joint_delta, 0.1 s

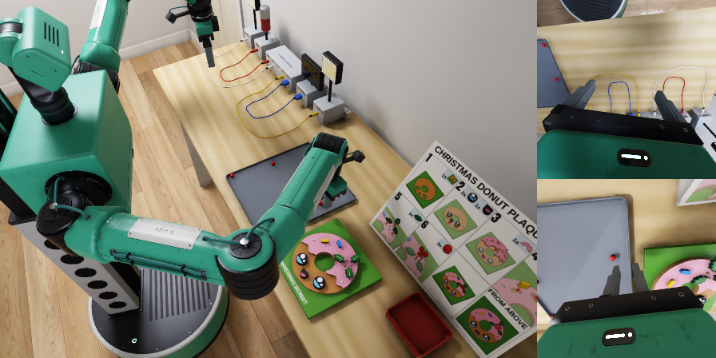R joints 98 32 -103 86 -83 82 32, 659 -171 63, 0 -1 -100, 35 -94 1, 23. L joints 147 69 -123 122 116 -98 49, 421 354 260, 0 0 -100, 0 100 0, 110. Torso joints 563. Base. Camera 425 -755 925, 9 63 -77, 98 -20 -6

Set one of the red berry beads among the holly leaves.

R489475489499495478524500 L499501499502498502501500 T502 B500500500
